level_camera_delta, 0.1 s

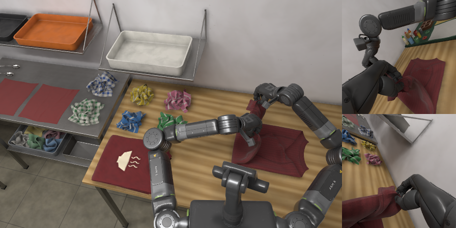R 305 1059 897, -11 98 19, -46 -22 86, 0, tips 15 42 123, 20 58 126, 4 57 126, -13 51 122, -27 53 110. L 250 1060 719, 18 98 12, -81 21 -55, 1, tips 16 -41 123, 21 -58 125, 4 -57 125, -13 -53 122, -28 -54 109. Base. Camera 1293, -8 78 63, 99 10 0

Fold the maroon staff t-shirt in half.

R529529492497500498500t502515494i500487495m501494497r500500500l500500500 L529528492498500503499t501484493i499512496m500504498r500500500l500500500 B500500500
